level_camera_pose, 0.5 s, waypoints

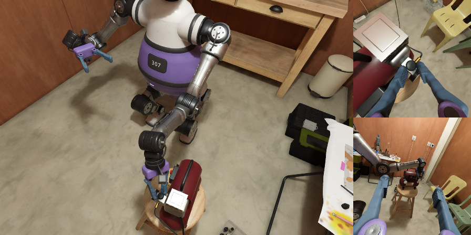R -307 544 717, 71 8 -70, -69 -4 -72, 100. L -27 746 244, 12 85 -51, -82 -21 -53, 22. Camera 1415, 4 78 62, 100 -5 0
R423636429571508430431496428100 L493687311512585449418479447022

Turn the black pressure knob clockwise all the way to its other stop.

L494687311505585447411479459037
